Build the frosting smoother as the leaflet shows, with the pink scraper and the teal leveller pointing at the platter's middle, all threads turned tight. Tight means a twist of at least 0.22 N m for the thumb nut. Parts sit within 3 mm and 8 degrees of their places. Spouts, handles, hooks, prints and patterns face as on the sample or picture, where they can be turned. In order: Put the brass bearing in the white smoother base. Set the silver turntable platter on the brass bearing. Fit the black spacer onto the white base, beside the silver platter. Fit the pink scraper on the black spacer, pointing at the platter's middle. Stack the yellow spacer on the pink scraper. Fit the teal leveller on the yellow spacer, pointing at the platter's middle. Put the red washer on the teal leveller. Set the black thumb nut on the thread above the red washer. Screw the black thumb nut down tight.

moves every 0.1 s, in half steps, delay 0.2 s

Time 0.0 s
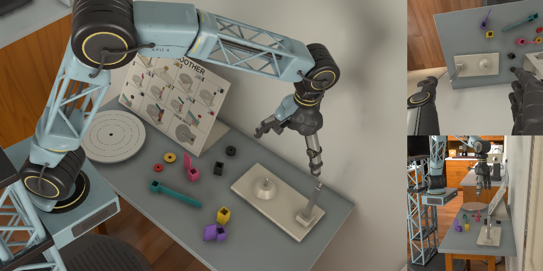C548 R574716434500600500436500577152t500408676i530590678m500590678r470590678e465613415

hold
R500496500
R500488500e500488500
R500476500e500474500
R500464500e500462500
R500456500e500458500
R500446500e496456501
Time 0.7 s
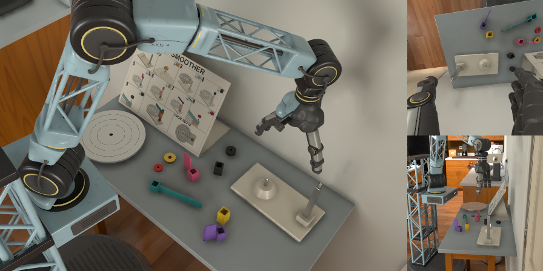C548 R574712434500600500436500577152t500408676i530590678m500590678r470590678e465611415

R498450500e498458501
R498458500e500458500
R500458500e500458500
R500458500e500458500
R500458502e500458500
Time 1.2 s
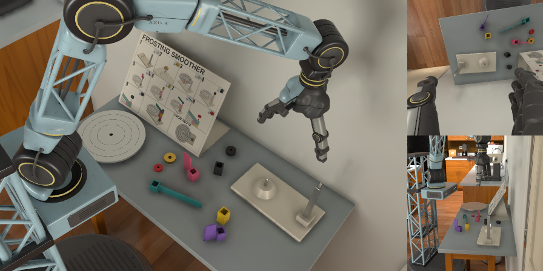C548 R574700434500600500436500577152t500408676i530590678m500590678r470590678e465599415

R500458500e500458500
R500458500e500458500
R500458500e500458500
R500458500e500458500
R500458500e500458500
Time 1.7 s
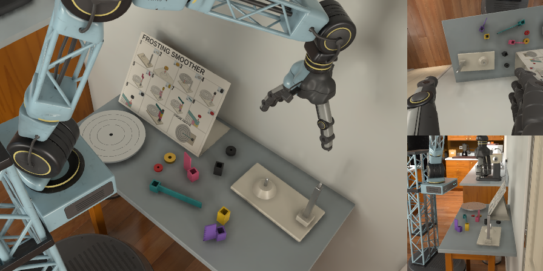C548 R574688434500600500436500577152t500408676i530590678m500590678r470590678e465588415

R500458500e500458500
R500458500e500458500
R500460500e500458498
R500462500e502458499
R500470500e504458499
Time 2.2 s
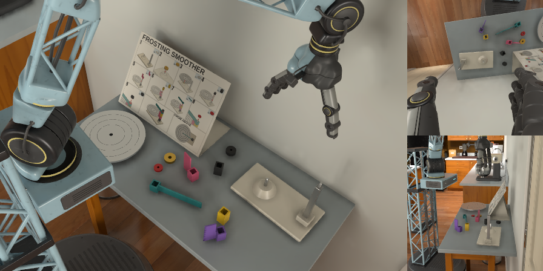C548 R574677434500600500436500577152t500408676i530590678m500590678r470590678e465576415

R500482500e502472500
hold
hold
hold
hold
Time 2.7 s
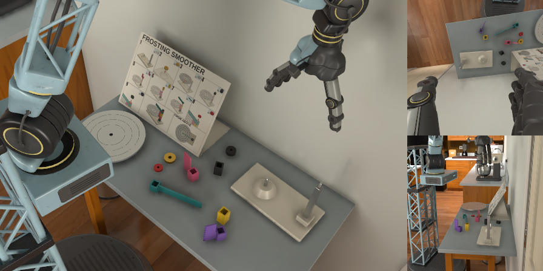C548 R574672434500600500436500577152t500408676i530590678m500590678r470590678e465568415

hold
B498500500
B488500500
B473500500
B459500499
B450500499
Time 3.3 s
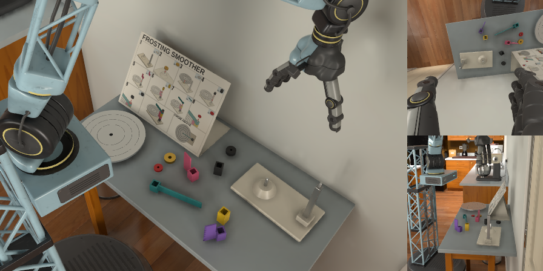C548 R573672433500600499436500577152t500408676i530590678m500590678r470590678e464568414

B449500499
B455500500
B468500500
B484500500
hold
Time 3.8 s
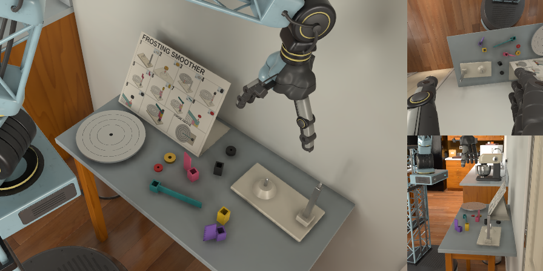C548 R553671416500600500437500577152t500408676i530590678m500590678r470590678e445568399

hold
hold
hold
Ri500502499r500502499
Ri500509496r500509496
